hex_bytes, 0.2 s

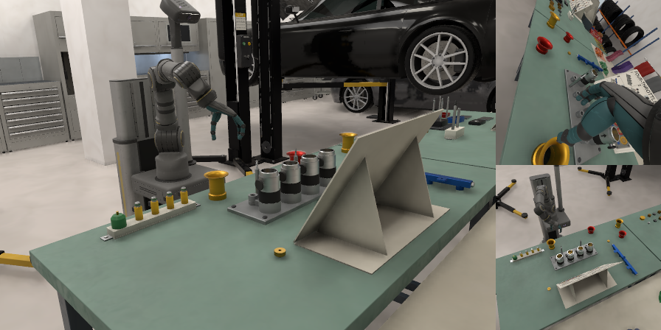R -74 241 1170, 0 100 -1, 100 0 8, 66, tips 13 0 104, 18 78 105, 3 78 105. Base. Camera 419, -1 28 96, 100 4 0

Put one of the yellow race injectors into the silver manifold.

7497448777C37FE8E46387FF88D80080078380080D771801800800800
